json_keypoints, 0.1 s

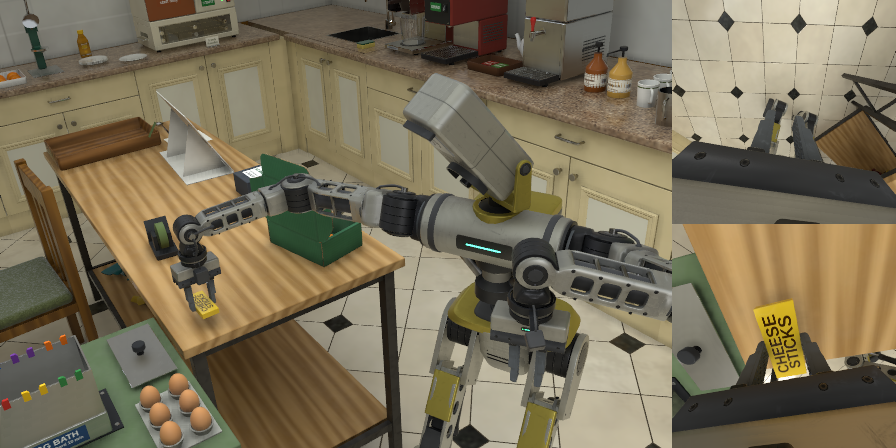R 280 -681 858, 1 0 -100, -93 37 -1, 44. L 372 185 1052, 1 0 -100, 18 -98 0, 26. Base. Camera 1188 442 1781, -71 -53 -46, -56 82 -8
{"right": {"points": [278.5, -680.7, 978.4, 309.4, -693.1, 858.7, 249.8, -669.2, 858.1]}, "left": {"points": [370.6, 184.5, 1171.9, 375.7, 162.2, 1051.9, 367.6, 207.3, 1052.0]}, "base": [0.0, 0.0, 0.000]}

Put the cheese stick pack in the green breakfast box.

{"right": {"points": [282.0, -660.8, 1021.4, 312.0, -670.5, 901.7, 254.4, -652.0, 901.1]}, "left": {"points": [370.5, 184.7, 1171.9, 375.7, 162.4, 1051.9, 367.6, 207.5, 1051.9]}, "base": [-0.1, 0.0, 0.000]}
